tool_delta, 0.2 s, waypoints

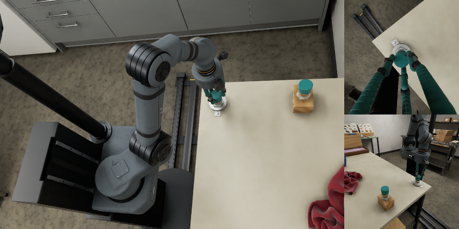R -129 1034 535, 0 100 0, 100 0 4, 42. Base. Camera 1116, -26 88 40, 96 28 0

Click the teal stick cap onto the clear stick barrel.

R500500496500500500490 B500499500
